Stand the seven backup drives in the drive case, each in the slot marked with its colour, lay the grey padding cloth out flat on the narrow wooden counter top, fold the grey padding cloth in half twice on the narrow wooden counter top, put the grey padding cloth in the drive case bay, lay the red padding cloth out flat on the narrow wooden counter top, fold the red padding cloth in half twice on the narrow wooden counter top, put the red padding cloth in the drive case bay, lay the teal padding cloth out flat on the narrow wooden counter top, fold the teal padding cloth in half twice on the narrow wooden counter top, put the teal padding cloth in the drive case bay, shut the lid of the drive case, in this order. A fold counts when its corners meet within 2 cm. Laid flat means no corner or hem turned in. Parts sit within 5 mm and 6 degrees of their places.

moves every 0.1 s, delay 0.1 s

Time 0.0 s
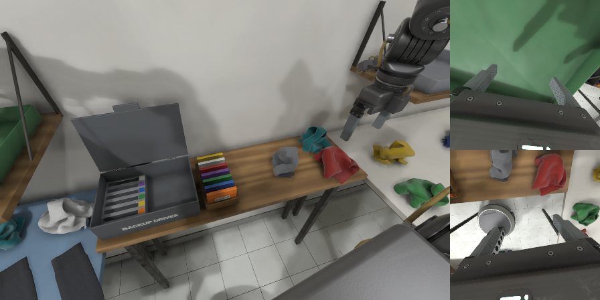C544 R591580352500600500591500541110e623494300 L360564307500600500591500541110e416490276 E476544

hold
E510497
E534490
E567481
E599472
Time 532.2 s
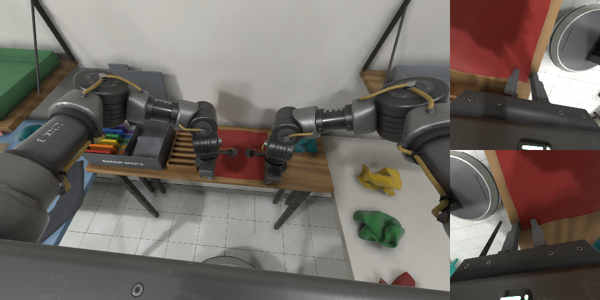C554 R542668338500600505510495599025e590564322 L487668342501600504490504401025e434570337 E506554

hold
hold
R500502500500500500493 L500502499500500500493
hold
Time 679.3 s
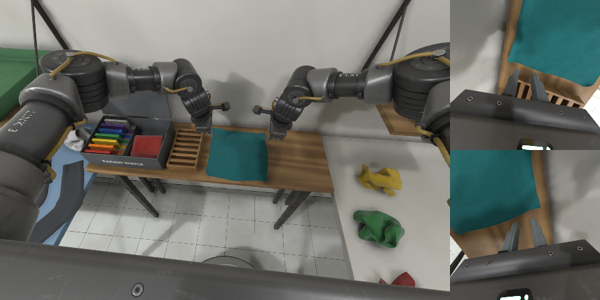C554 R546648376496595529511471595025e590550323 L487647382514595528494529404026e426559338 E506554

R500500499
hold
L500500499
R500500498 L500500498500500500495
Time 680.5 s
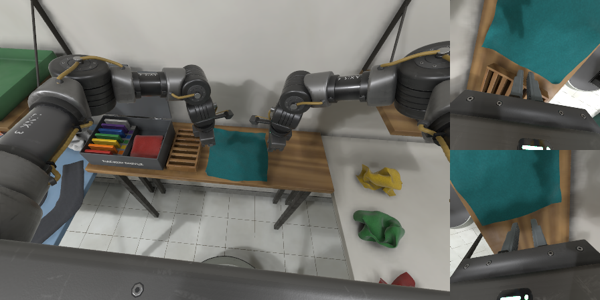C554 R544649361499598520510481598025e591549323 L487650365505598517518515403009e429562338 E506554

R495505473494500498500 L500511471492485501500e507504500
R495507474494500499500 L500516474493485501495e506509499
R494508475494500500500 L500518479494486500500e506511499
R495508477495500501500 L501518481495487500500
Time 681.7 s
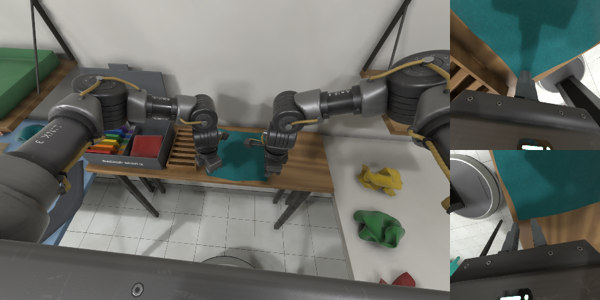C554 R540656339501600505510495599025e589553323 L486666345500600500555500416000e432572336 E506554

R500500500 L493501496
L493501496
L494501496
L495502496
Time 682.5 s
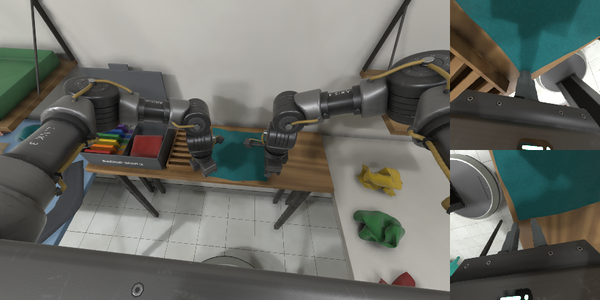C554 R540656339501600505510495599025e589553323 L482667342500600500555500416000e428573335 E506554

hold
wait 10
L500499500500501500510
L500497500500502500514
L501493501500504500500
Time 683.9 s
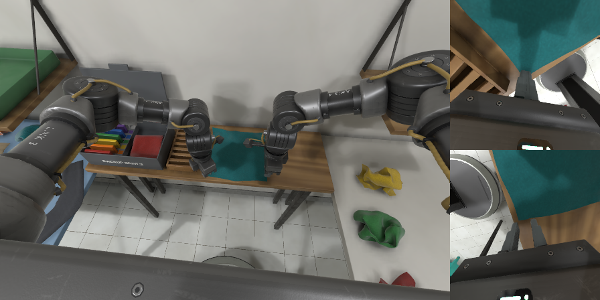C554 R540656339501600505510495599025e589553323 L482667342500600500554500416006e428573335 E506554

L502489501500505500507
L502486501501506500500
L502486501501506500504
L502487501501506500500e501486503
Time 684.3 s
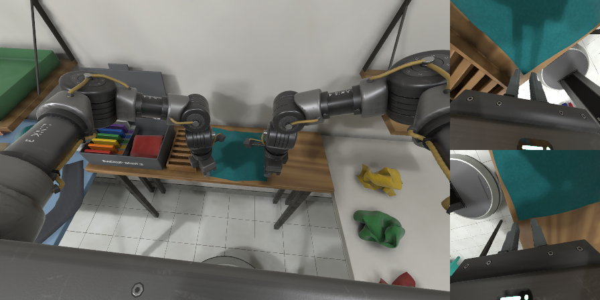C554 R540656339501600504510495599025e589553323 L482663343500600501548501412024e428570336 E506554

L502488501500505500500e504482504
L501490501500504500500e503485503
L501493500500503500500e502489502
Le501494501
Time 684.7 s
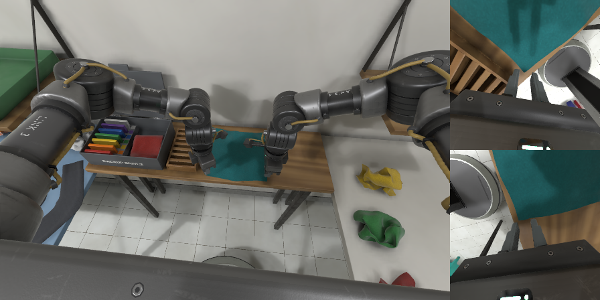C554 R540656339501600505510495599025e589553323 L483658343500600501541501409024e428563337 E506554

hold
hold
R499501499 L500501500500502500500
R499503499 L501502500501505500500
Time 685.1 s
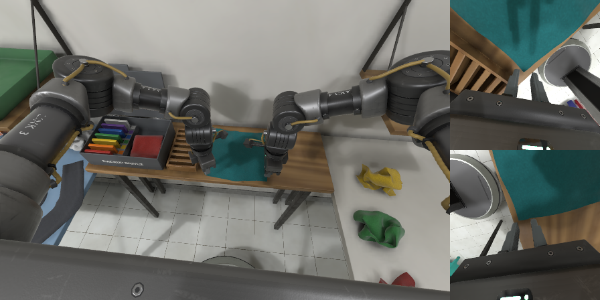C554 R540656339501600505510495599025e589553323 L483658343501600501540501408024e429563338 E506554

R499506498 L501503500501510500500
R499508498 L501505500501513500500
R498510498 L502506500501515501500
R498510498 L503506500501516501500
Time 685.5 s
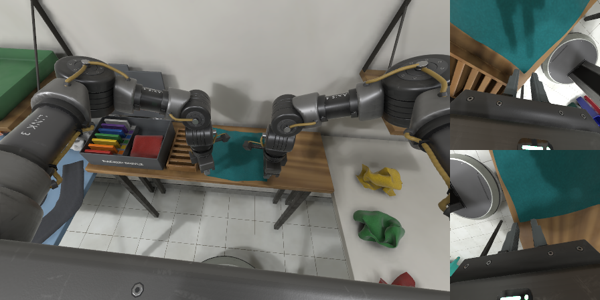C554 R539659339501600504510495599025e588555323 L484660343501600502527502404024e429563338 E506554

R499510498 L503506500501516500500
R499510498 L502506499501516500500
R498510498 L501506499501516500500
R498509498 L502506500501515500500
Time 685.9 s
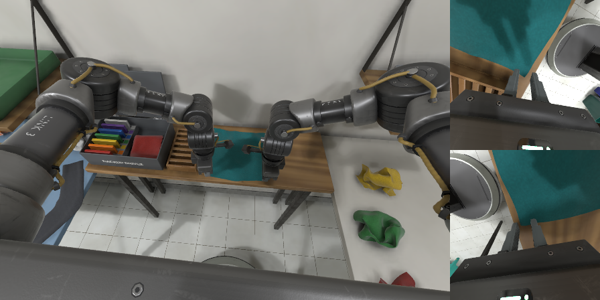C554 R539663338501600504510495599025e587558323 L485662343501600504504504400024e431564338 E506554

R498506499 L501504500500511500500
R499504499 L501503500500507501500
hold
R500501500
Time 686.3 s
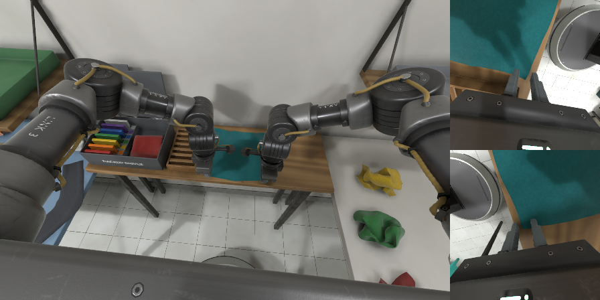C554 R538665337501600504510496599025e586561323 L485664343500600504490504401024e432564338 E506554

hold
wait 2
R500501500 L500501500
R500502500 L500502500
R500503500 L500504500
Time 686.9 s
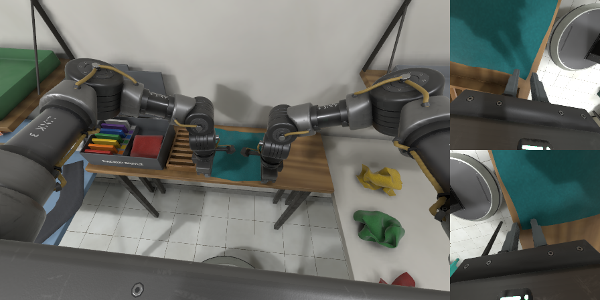C554 R538666337501600504510495599025e586561323 L485664343500600504490504401024e433565338 E506554

R500504500 L499506500
R500505500 L499507500e501501500
R500505500 L499507500
R500503500 L499505500
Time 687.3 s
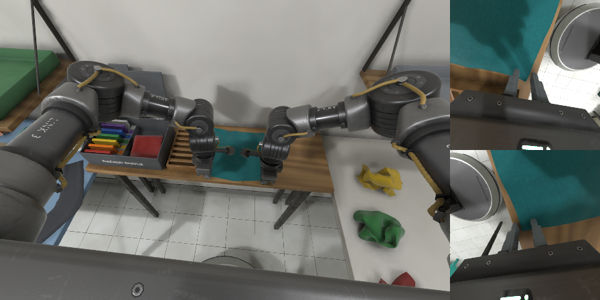C554 R538667338501600504510495599025e586562323 L485666343500600504490504401024e433566337 E506554

R500502500 L499504499
hold
hold
R500502500500500500492 L500501500500501500493
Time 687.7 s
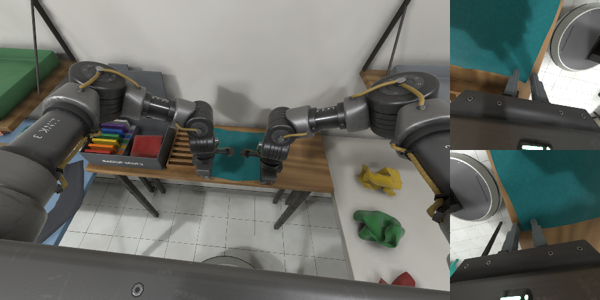C554 R538668338501600505510495599025e586563323 L485668343500600504490504401024e433566338 E506554

hold
hold
hold
R501502500500500500492 L499501500499500500493
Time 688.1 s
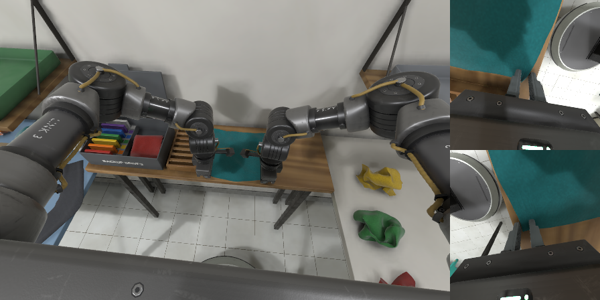C554 R538668338501600505510495599018e586563323 L485668343501600505490505401018e433566338 E506554

hold
hold
hold
R501502500499500500494 L500502500500500500494
R501502500499500500494 L500502500500500500494
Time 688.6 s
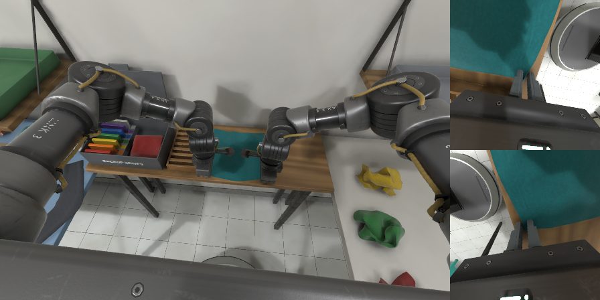C554 R538667338501600505509495599008e586563323 L485667343501600504490504401005e433566338 E506554

hold
R501503501
hold
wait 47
R501503501500501500503
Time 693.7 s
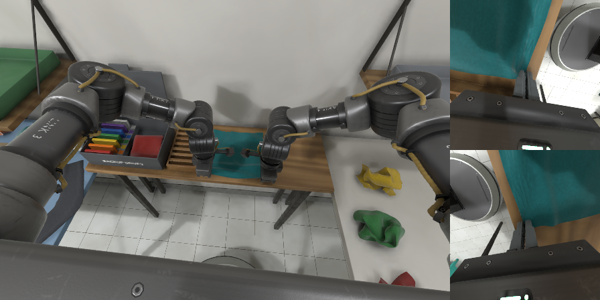C554 R538667338500600504509496599004e586563323 L485667343501600504490504401002e433566338 E506554

R501502501500501500506
R501501500
R501499500500500499504
R500498501
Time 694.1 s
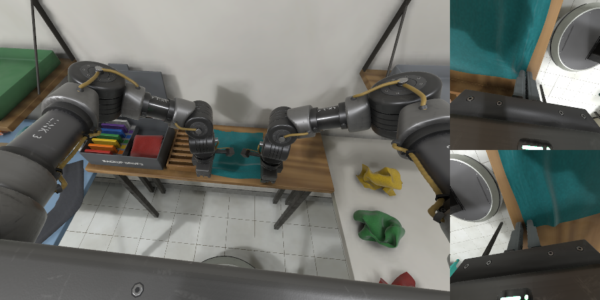C554 R538667338500600504510496599014e587563323 L485667343501600504490504401002e433566338 E506554

R500497502
R500497504
R501498507499500500500
R501499511498500501500e495495502
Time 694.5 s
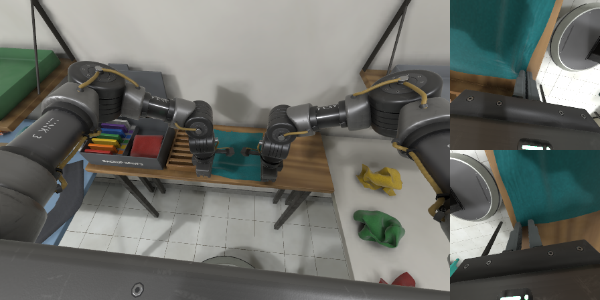C554 R539666339501600504510496599014e586562323 L485667343501600504490504401002e433566338 E506554

R501500513498500501500e494496502
R501501512498500500500e495500501
R501504508e497503500
R500504505
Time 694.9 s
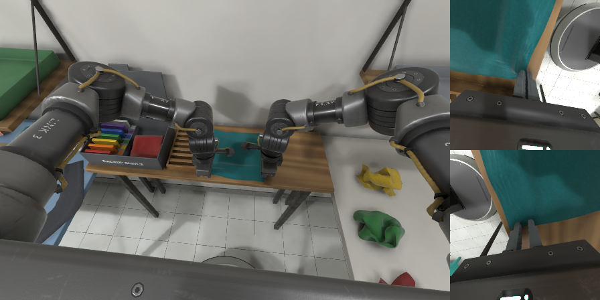C554 R539667343500600501510499599014e585561324 L485668343501600504490504401002e433566337 E506554

R500504502
R500502501
hold
hold
hold
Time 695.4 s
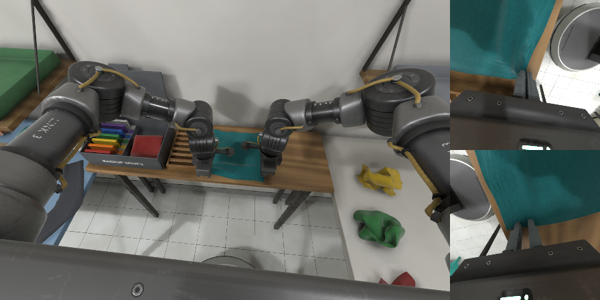C554 R539667344500600501510499599014e584562324 L485667343501600504490504401002e433566338 E506554

R500501499 L499501499
R500501497 L499500498
R500501494 L499499497
R499501490 L499498495
R499501488 L500497492
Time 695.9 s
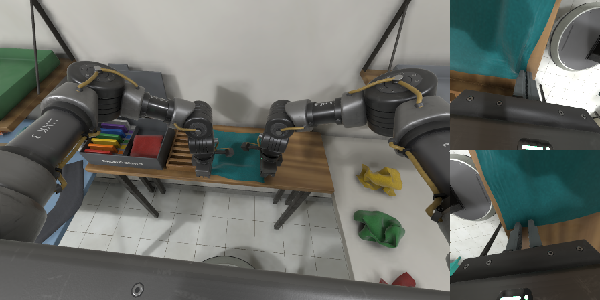C554 R539667343500600501510499599014e584562323 L485667342501600504490504401002e432566337 E506554

R499501487 L500498491
R499501487 L499498491
R499501488 L499499490
R500501488 L499499490
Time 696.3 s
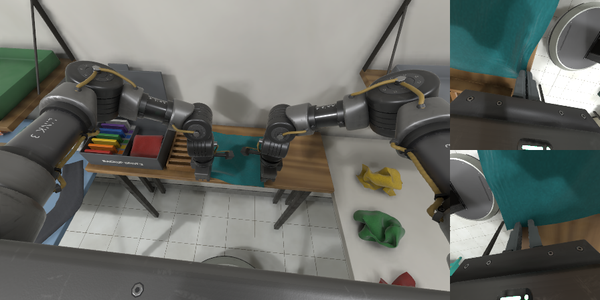C554 R538667338500600501510499599014e585562323 L484666339501600504490504401002e432566337 E506554

R500501489 L499500490
R500501491 L499500492
R499501494 L499500495
R500501497
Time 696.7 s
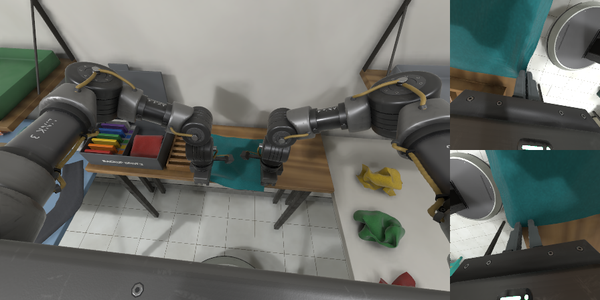C554 R538667334500600501510499599014e586562323 L484666335501600504489504401002e431566337 E506554

hold
R500501499
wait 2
R500499499501500500509
R500497498502500500515
R499494497505500500500
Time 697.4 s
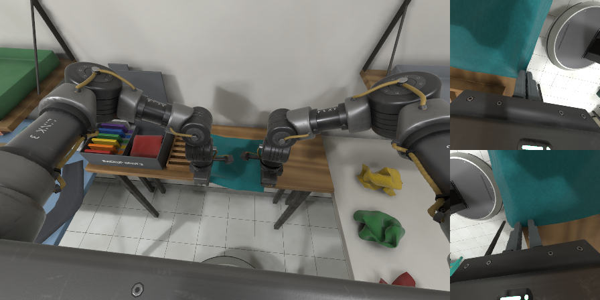C554 R538667334500600502510498599014e587563323 L484666335501600504490504401002e431566337 E506554

R498492496508499501516 L500499499
R498493494512499502500
R498495493514499503505
R498497492515498504500e510504497
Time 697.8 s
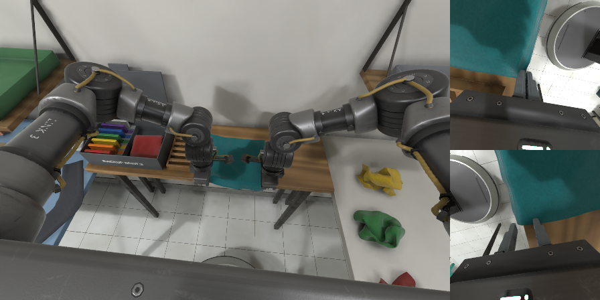C554 R537665332499599512509488599034e589561323 L484666334501600504490504401002e431566337 E506554

R498497493516498505506e508504497
R498498493516498505500e508509496
R498498493516498505506
R498500493516498504500
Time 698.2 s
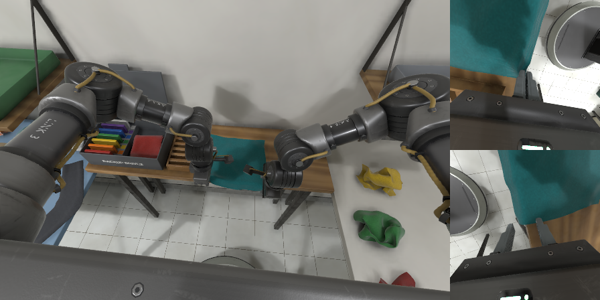C554 R536663329492594534508467594045e592564321 L484666334501600504490504401002e431566337 E506554

R497502494517498504506
R497505496516498503500
R498507497515498503500e521527485
R500505499511498501500e531530478
